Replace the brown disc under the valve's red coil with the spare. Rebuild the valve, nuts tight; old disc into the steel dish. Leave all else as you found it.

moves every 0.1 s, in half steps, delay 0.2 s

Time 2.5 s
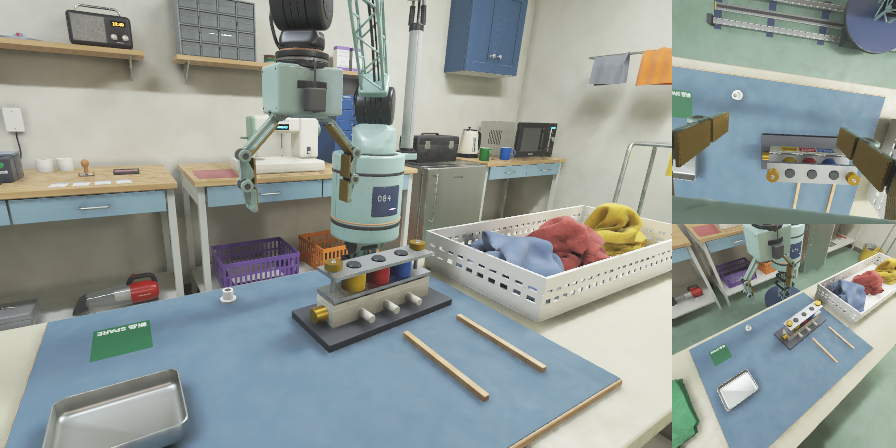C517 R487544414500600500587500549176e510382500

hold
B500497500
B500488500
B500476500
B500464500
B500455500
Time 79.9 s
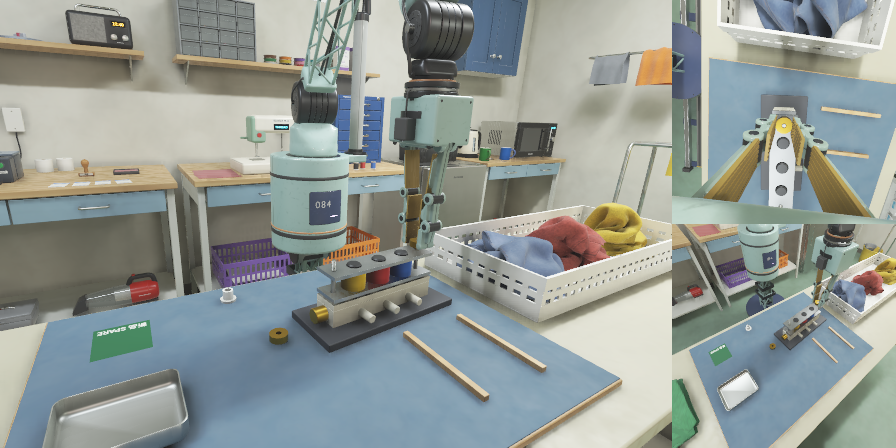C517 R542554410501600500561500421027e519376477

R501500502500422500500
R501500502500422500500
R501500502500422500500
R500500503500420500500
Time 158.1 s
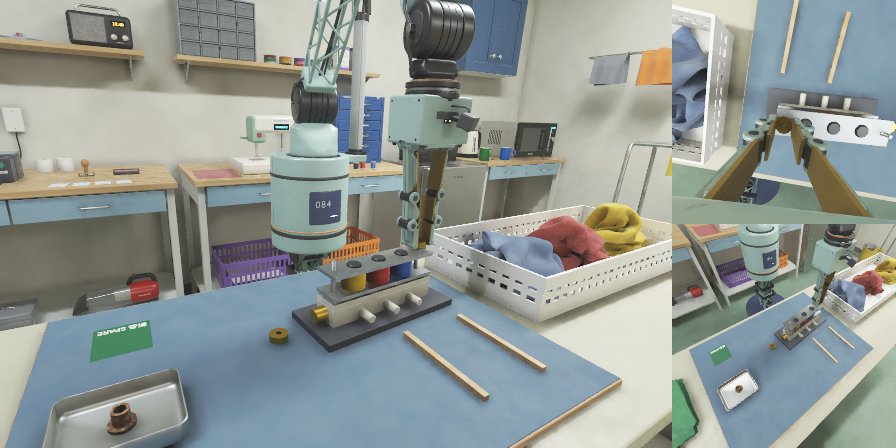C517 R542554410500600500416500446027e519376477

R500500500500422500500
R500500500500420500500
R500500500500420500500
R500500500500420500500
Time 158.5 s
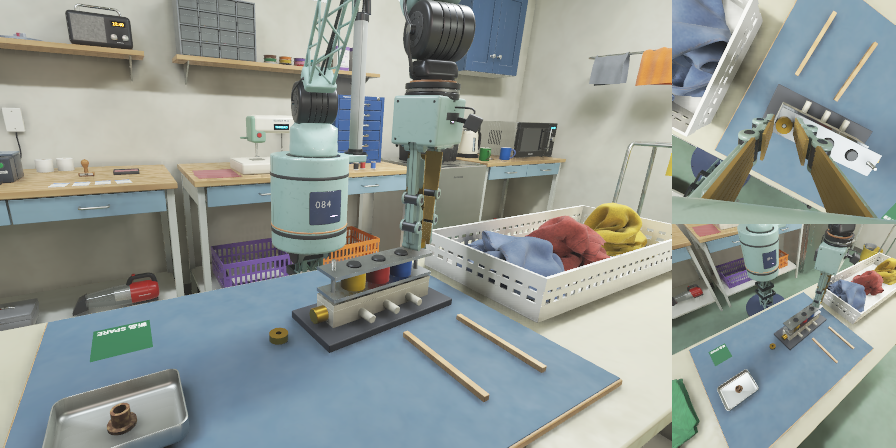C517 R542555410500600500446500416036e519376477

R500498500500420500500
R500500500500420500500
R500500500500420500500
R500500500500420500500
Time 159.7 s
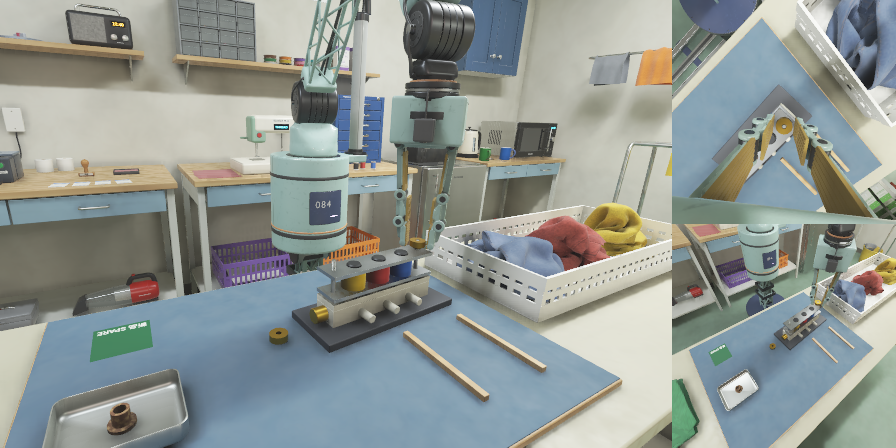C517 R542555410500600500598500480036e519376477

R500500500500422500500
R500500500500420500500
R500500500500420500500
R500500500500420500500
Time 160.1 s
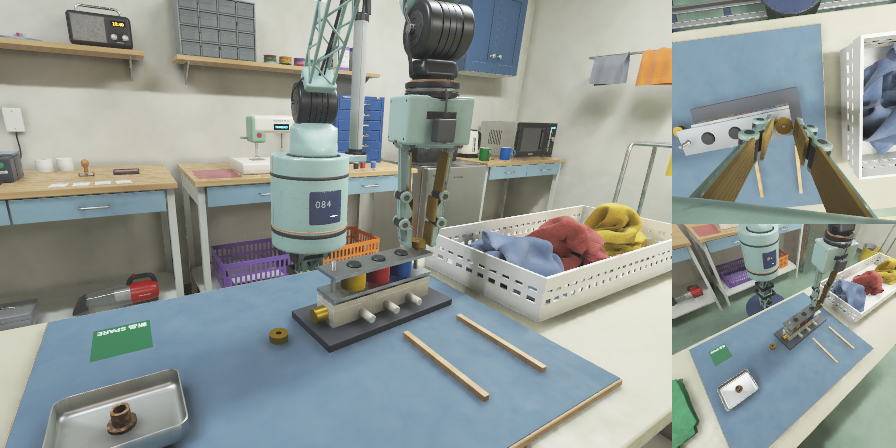C517 R542555410500600500595500533036e519376477

R500500500500420500500
R500500500500420500500
R500500500500422500500
R500500500500420500500
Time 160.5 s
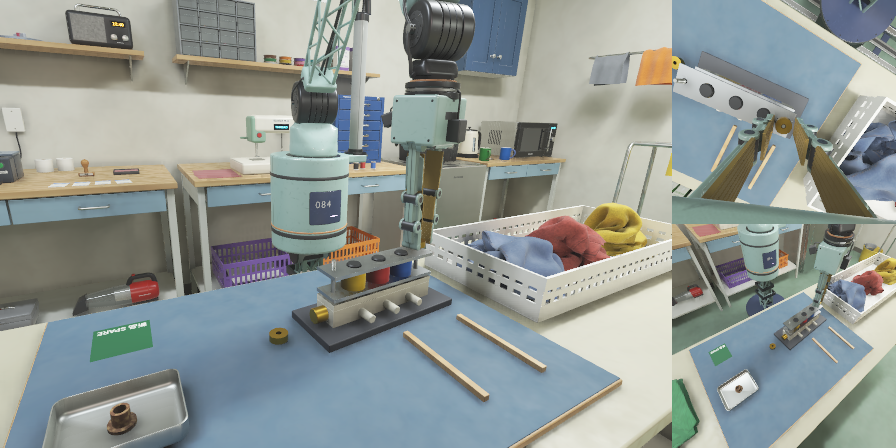C517 R542554410500600500558500582036e519376477

R500500500500420500500
R500500500500422500500
R500500500500422500500
R500500500500420500500
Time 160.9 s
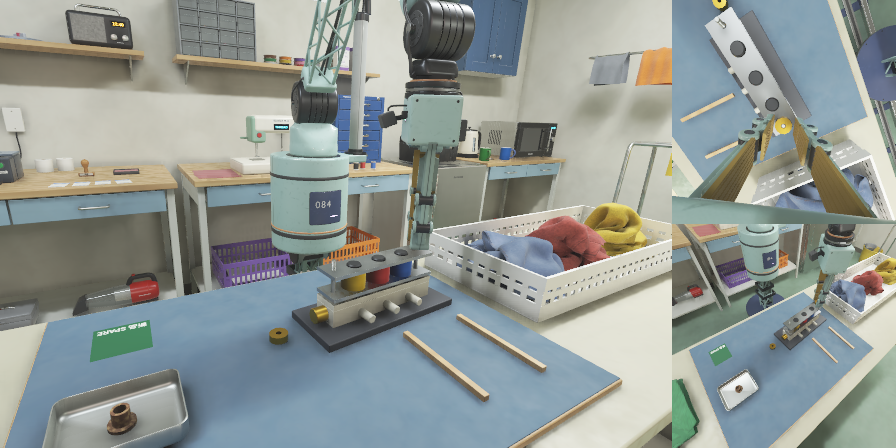C517 R542554410500600500500500600036e519376477

R500500500500420500500
R500500500500420500500
R500500500499420498500
R500500500499420498500
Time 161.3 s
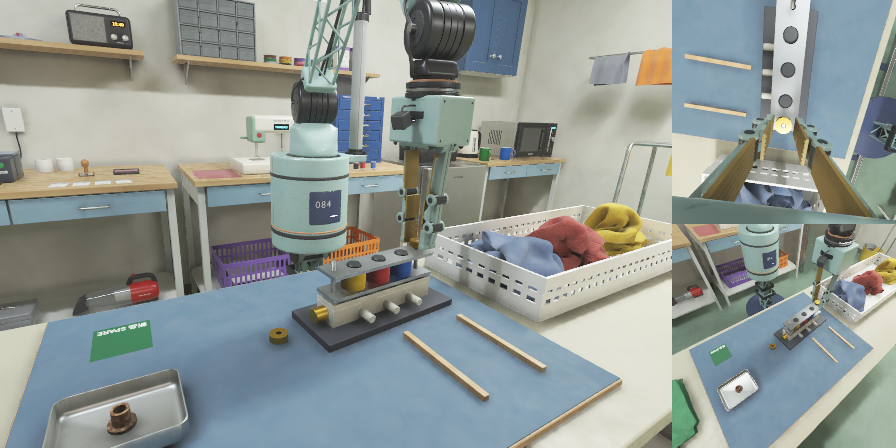C517 R542555410500600500442500582036e519376477

R500498500500424500488
R500500500500450500500
R500500500500478500500
R499500498500492500500
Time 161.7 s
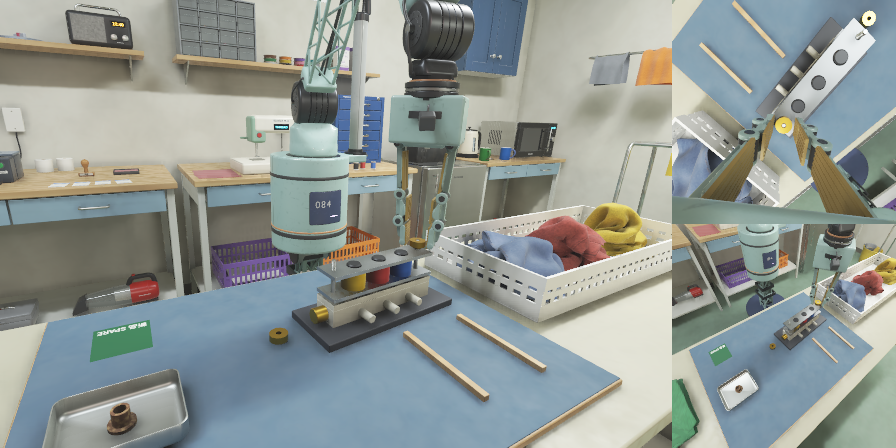C517 R542554410500600500406500534036e519375477

hold
R500500500500526500500
R500500500500560500500
R500500500500578500500
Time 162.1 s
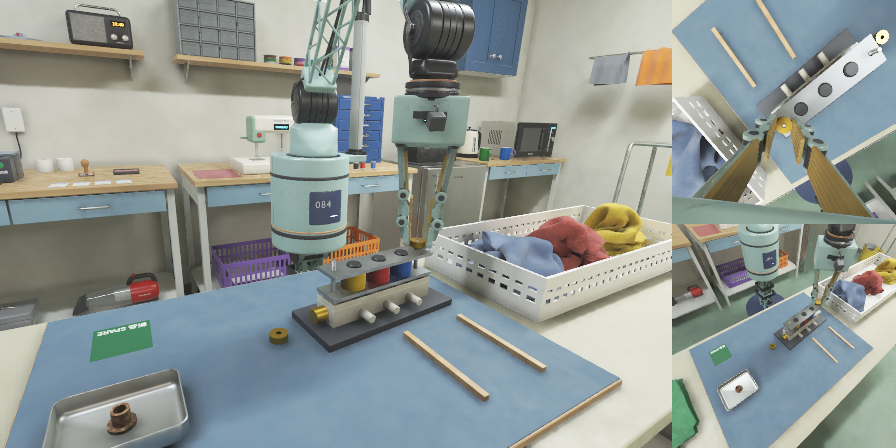C517 R542554410500600500403500523027e519376477

R500500500500578500500
R500500500500578500500
R500500500500578500500
R500500500500578500500
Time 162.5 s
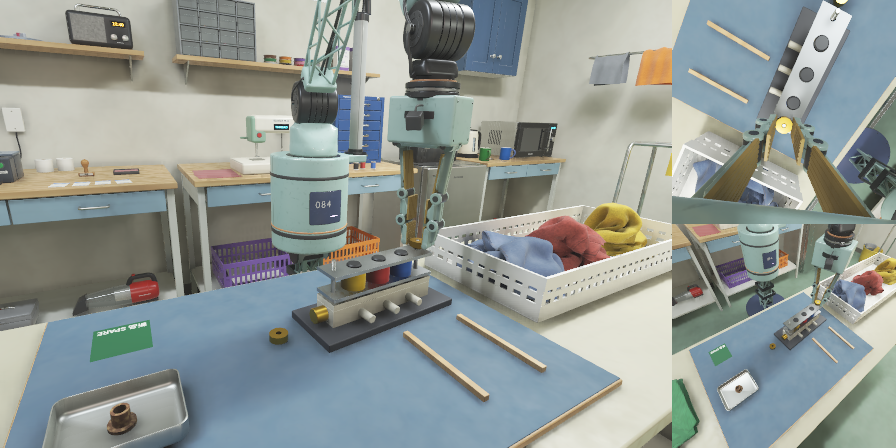C517 R542554410500600500427500569027e519375477

R498500501500578500500
R498500501500578500500
R498500501500578500500
R498500501500578500500
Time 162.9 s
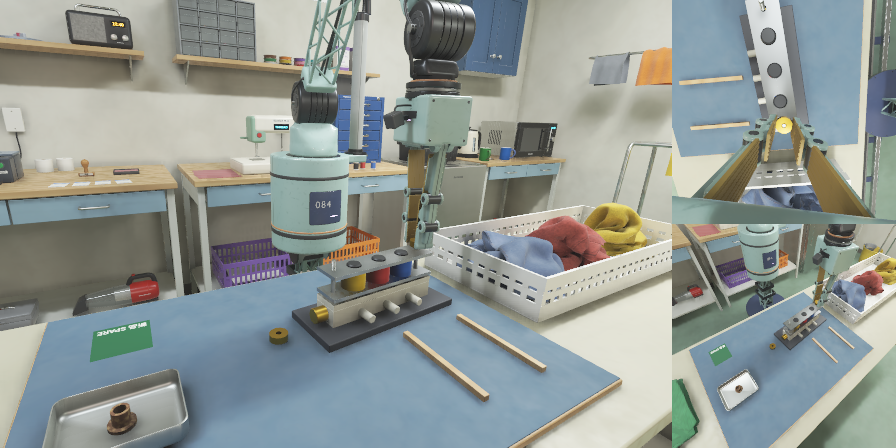C517 R542554410500600500479500598027e519375477

R498500501502578499500
R498500501502580499500
R498500501501578502500
R498500501501578502500
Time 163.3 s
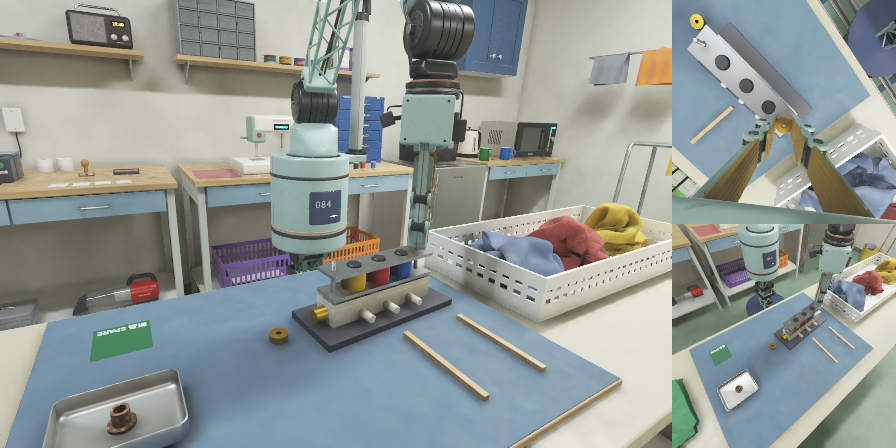C517 R542555410500600500538500592027e519375477

R498500501500578500500
R498500501500578500500
R500500503502578499500
R500500503503578500500
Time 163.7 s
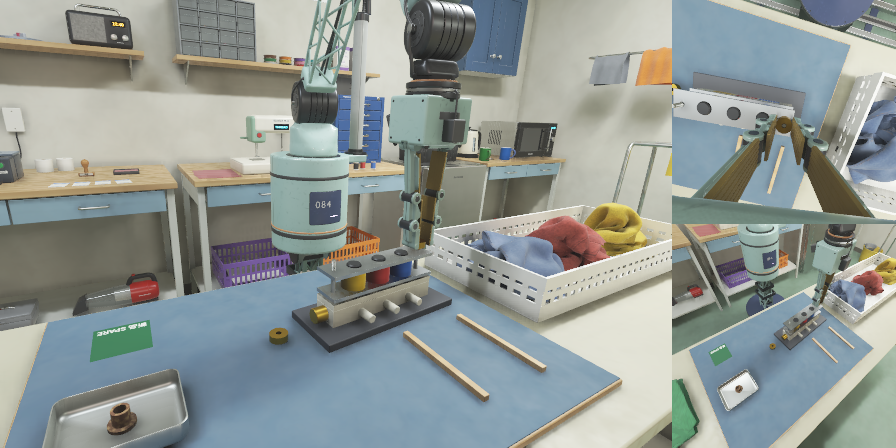C517 R542555410500600499588500547027e519375477

R500500503500578500500
R500500503500578500500
R500500503502578499500
R500500503502578499500
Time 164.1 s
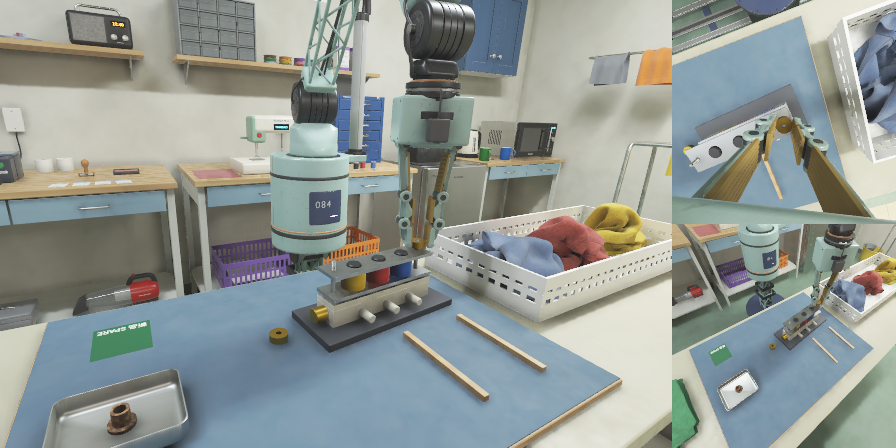C517 R542555410500600500600500497027e519376477

R500500503502578499500
R501500502500578500500
R501500502502578499500
R501500502502578499500
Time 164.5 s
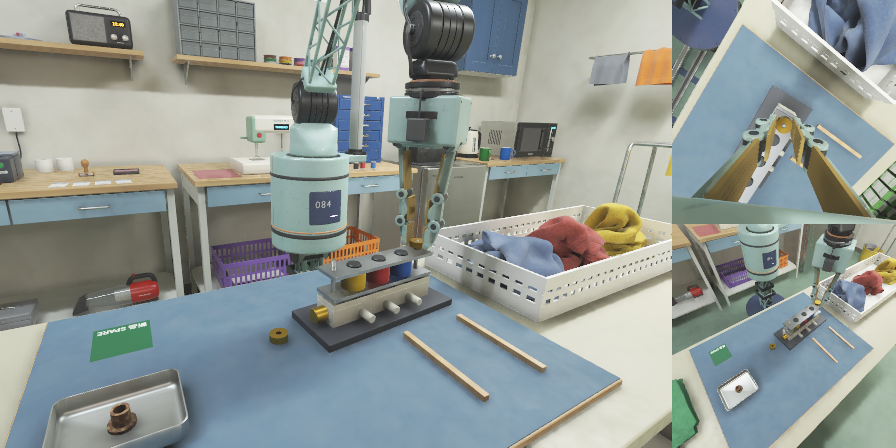C517 R542555410500600499580500440027e519375477

R501500502502578499500
R501500502500578500500
R501500502500578500500
R501500502502578499500
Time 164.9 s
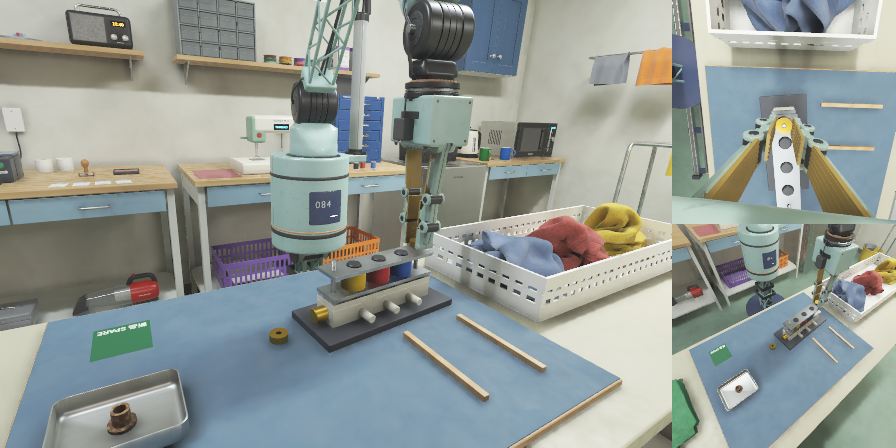C517 R542555410500600500532500405027e519376477

R501500502502578499500
R501500502500578500500
R501500502500578500500
R500500500500578500500
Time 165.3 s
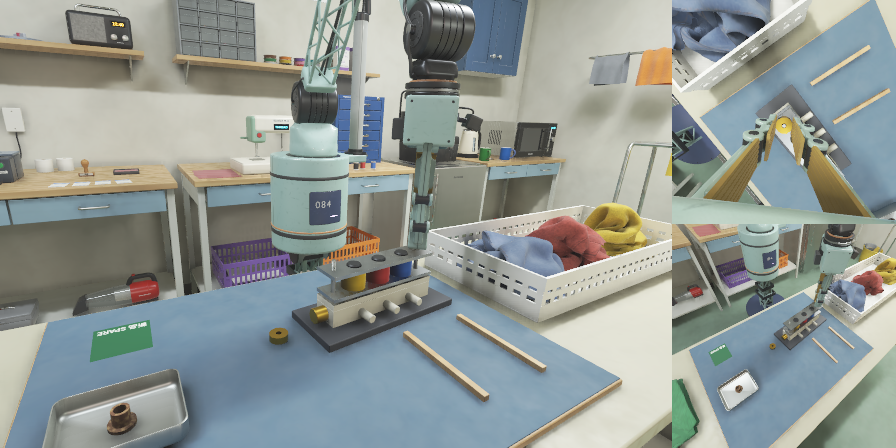C517 R542555410500600500473500404027e519376477

R500500500500578497500
R500500500499560498500
R500500500500528500500
hold
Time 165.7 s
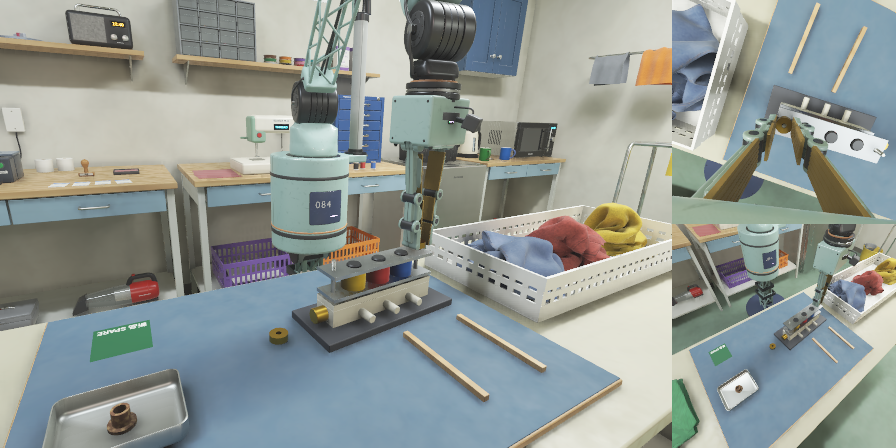C517 R542555410500600500419500441027e519375477

hold
R500500500499496498510
R500500500500488500500
R500500500500462500500
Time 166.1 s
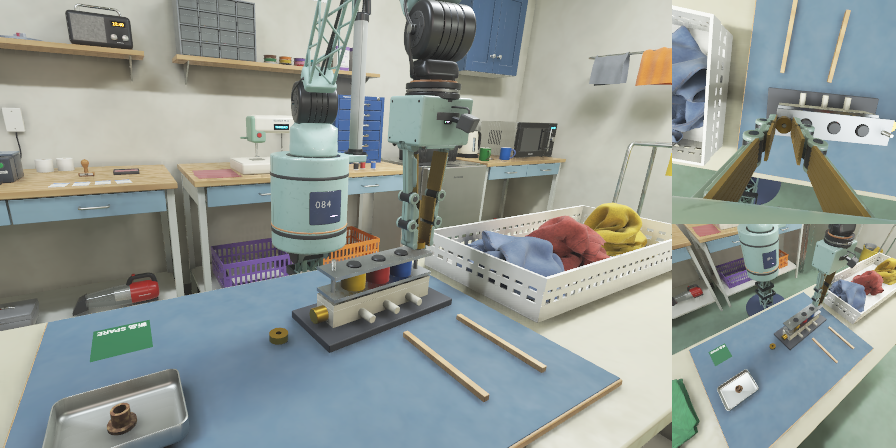C517 R542555410500600500415500447027e519376477

R500500500500434500500
R500500500500420500500
R502500499500420500500
R500500500500420500500
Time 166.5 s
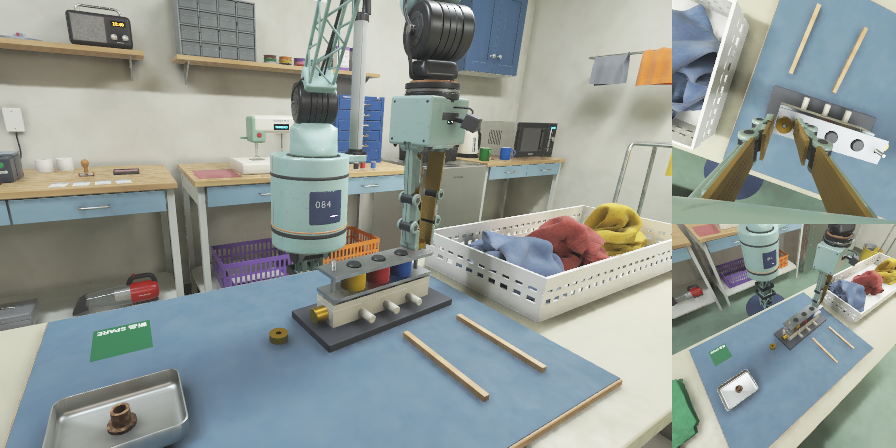C517 R542555410500600500434500425037e519376477

R500500500500420500500
R500500500500420500500
R500500500500420500500
R500500500500420500500
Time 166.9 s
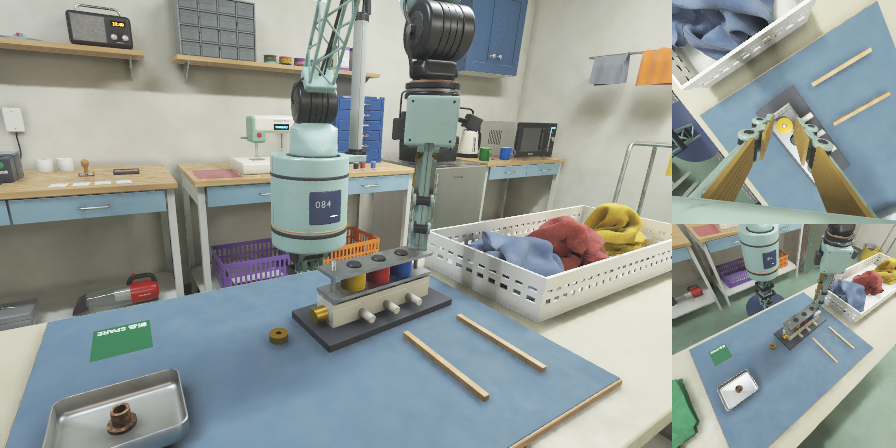C517 R542555410500600500498500400037e519376477

R500500500500422500500
R500500500500420500500
R500500500500420500500
R500500500500420500500
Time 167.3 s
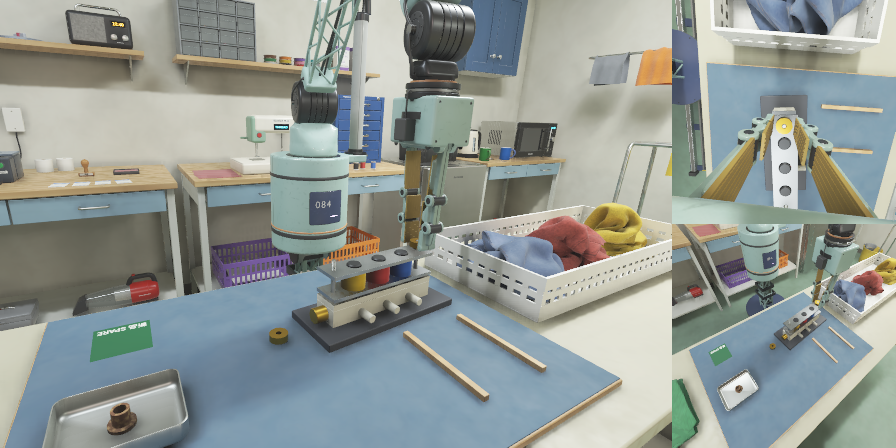C517 R542555410500600500549500413037e519376477

R500500500500422500500
R500500500500420500500
R500500500500420500500
R500500500500420500500
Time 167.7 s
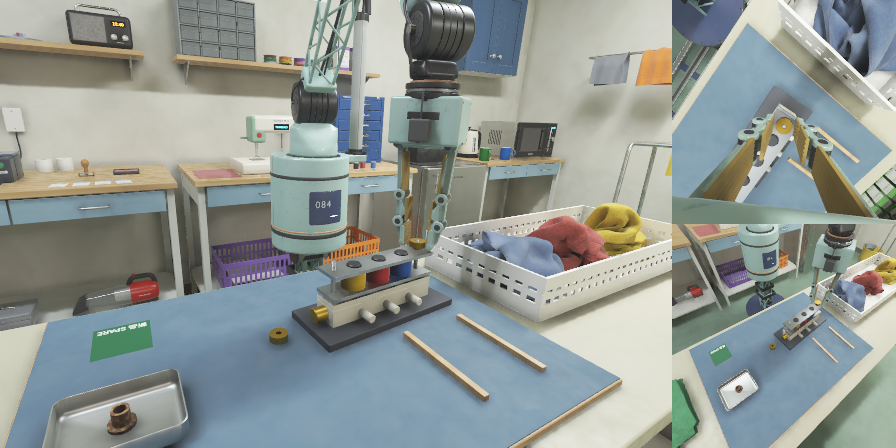C517 R542555410500600500594500465037e519376477

R500500500500422500500
R500500500500422500500
R500500500500420500500
R500500500500420500500
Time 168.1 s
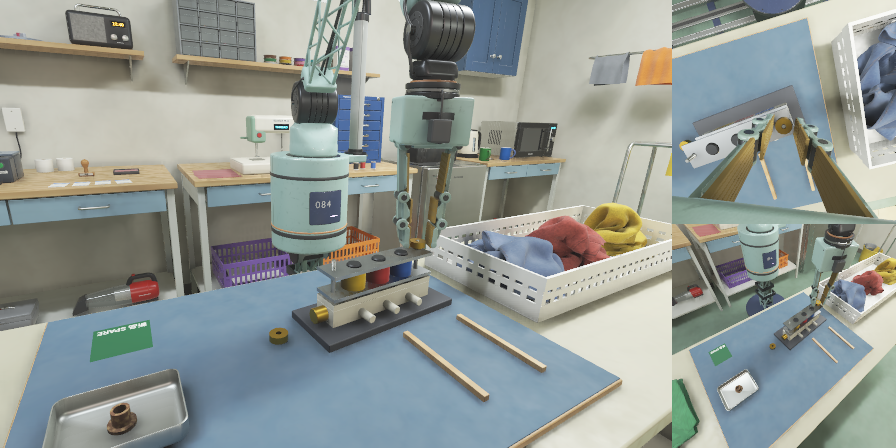C517 R542555410500600500598500518037e519376477

R500500500500420500500
R500500500500422500500
R500500500500420500500
R500500500500420500500
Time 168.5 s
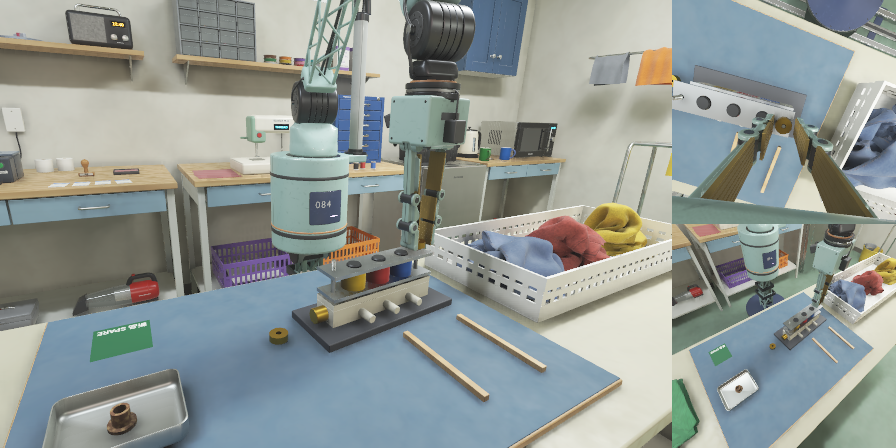C517 R542555410500600500570500572037e519376477

R500500500500420500500
R500500500500420500500
R500500500500420500500
R500500500500422500500
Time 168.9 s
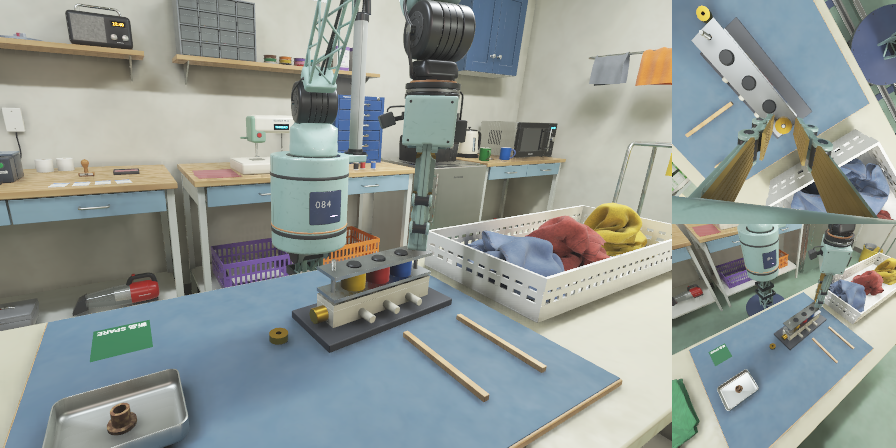C517 R542555410500600500515500599037e519376477

R500500500500422500500
R500500500500420500500
R500500500500420500500
R500500500500422500500
